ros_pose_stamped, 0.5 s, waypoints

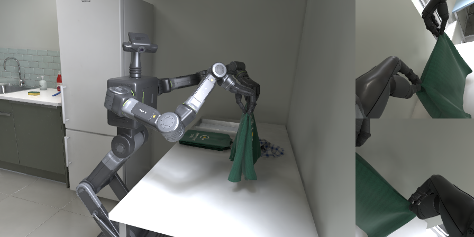R 601 -102 1199, 25 6 -97, 94 23 25, 0, tips 13 35 124, 21 49 125, 3 51 128, -13 47 121, -28 49 109. L 596 106 1200, 18 -20 -96, -65 71 -27, 0, tips 14 -38 125, 22 -49 125, 8 -51 125, -13 -47 122, -28 -49 109. Base. Camera 645 -1245 1450, -29 92 -26, 95 31 4
right_pose: {position: {x: 0.6010, y: -0.1021, z: 1.1987}, orientation: {x: 0.612, y: 0.781, z: 0.101, w: 0.079}}
right_gripper: {position: 0.0001}
right_thumb: {thumb_x: 0.0126, thumb_y: 0.0349, thumb_z: 0.1243}
right_index: {index_x: 0.0210, index_y: 0.0492, index_z: 0.1253}
right_middle: {middle_x: 0.0028, middle_y: 0.0508, middle_z: 0.1276}
right_ring: {ring_x: -0.0125, ring_y: 0.0471, ring_z: 0.1214}
right_little: {little_x: -0.0278, little_y: 0.0490, little_z: 0.1090}
left_pose: {position: {x: 0.5963, y: 0.1059, z: 1.2004}, orientation: {x: -0.361, y: 0.923, z: -0.126, w: 0.046}}
left_gripper: {position: 0.0000}
left_thumb: {thumb_x: 0.0141, thumb_y: -0.0382, thumb_z: 0.1246}
left_index: {index_x: 0.0217, index_y: -0.0491, index_z: 0.1253}
left_middle: {middle_x: 0.0085, middle_y: -0.0510, middle_z: 0.1253}
left_ring: {ring_x: -0.0126, ring_y: -0.0473, ring_z: 0.1219}
left_little: {little_x: -0.0276, little_y: -0.0492, little_z: 0.1092}
base: {forward: 0.0000, left: 0.0000, turn_left: 0.000}

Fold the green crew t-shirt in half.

right_pose: {position: {x: 0.6023, y: -0.1030, z: 1.1990}, orientation: {x: 0.611, y: 0.781, z: 0.102, w: 0.079}}
right_gripper: {position: 0.0000}
right_thumb: {thumb_x: 0.0209, thumb_y: 0.0757, thumb_z: 0.1025}
right_index: {index_x: 0.0183, index_y: 0.0254, index_z: 0.1131}
right_middle: {middle_x: 0.0055, middle_y: 0.0352, middle_z: 0.1188}
right_ring: {ring_x: -0.0124, ring_y: 0.0474, ring_z: 0.1219}
right_little: {little_x: -0.0277, little_y: 0.0490, little_z: 0.1090}
left_pose: {position: {x: 0.5963, y: 0.1047, z: 1.1998}, orientation: {x: -0.361, y: 0.923, z: -0.123, w: 0.048}}
left_thumb: {thumb_x: 0.0210, thumb_y: -0.0791, thumb_z: 0.1019}
left_index: {index_x: 0.0179, index_y: -0.0253, index_z: 0.1130}
left_middle: {middle_x: 0.0054, middle_y: -0.0390, middle_z: 0.1188}
left_ring: {ring_x: -0.0125, ring_y: -0.0477, ring_z: 0.1217}
left_little: {little_x: -0.0275, little_y: -0.0498, little_z: 0.1092}
